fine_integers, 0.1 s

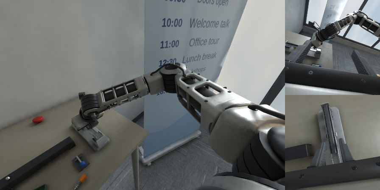R 570 -83 812, 56 13 -82, 23 -97 0, 32. L 423 114 1036, 12 -97 -20, -97 -15 17, 99. Base. Camera 111 -56 1207, 67 -53 -52, -62 -78 0
56951,-8322,81186,-29147,-3408,-9170,3173,42350,11376,103561,15325,-11428,10700,9914,0,0,0

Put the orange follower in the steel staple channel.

56637,-8572,84694,-29204,-3408,-8989,3173,41642,9336,100890,16355,-11987,10217,8000,6,2,2
